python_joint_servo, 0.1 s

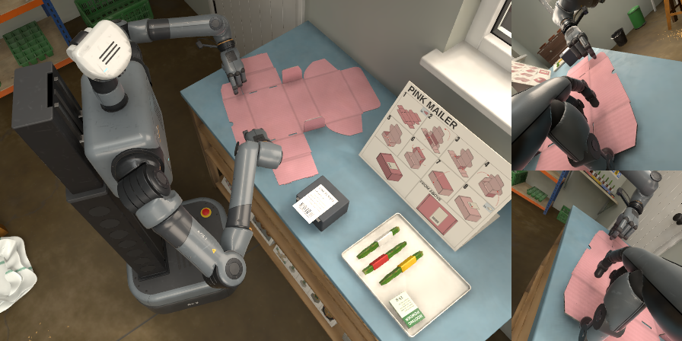R joints 25 43 -52 126 68 -55 -28, 385 41 24, 0 20 -98, -4 98 20, 42, tips 17 5 117, 27 84 117, 6 44 75, -13 40 67. L joints -19 63 9 115 109 -74 -74, 382 336 24, 3 -20 -98, -17 97 -20, 44, tips 16 -4 117, 27 -84 117, 6 -44 75, -13 -40 67. Torso joints 567. Base. Camera 279 -788 1288, 6 51 -86, 97 -24 -7
right.servo_j([0.444, 0.753, -0.906, 2.193, 1.180, -0.967, -0.491])
right.gripper.move(0.042)
right.move_thumb(0.017, 0.005, 0.117)
right.move_index(0.027, 0.084, 0.117)
right.move_middle(0.006, 0.044, 0.075)
right.move_ring(-0.013, 0.040, 0.067)
left.servo_j([-0.335, 1.099, 0.162, 2.004, 1.907, -1.298, -1.292])
left.gripper.move(0.044)
left.move_thumb(0.016, -0.004, 0.117)
left.move_index(0.027, -0.084, 0.117)
left.move_middle(0.006, -0.044, 0.075)
left.move_ring(-0.013, -0.040, 0.067)
torso.move(0.567)
base.move(0.000, 0.000, 0.000)

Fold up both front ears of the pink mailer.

right.servo_j([0.457, 0.743, -0.900, 2.206, 1.184, -0.975, -0.470])
right.gripper.move(0.027)
right.move_thumb(0.016, 0.013, 0.114)
right.move_index(0.028, 0.084, 0.117)
right.move_ring(-0.013, 0.041, 0.067)
left.servo_j([-0.339, 1.102, 0.181, 2.024, 1.925, -1.302, -1.271])
left.gripper.move(0.028)
left.move_thumb(0.018, -0.013, 0.114)
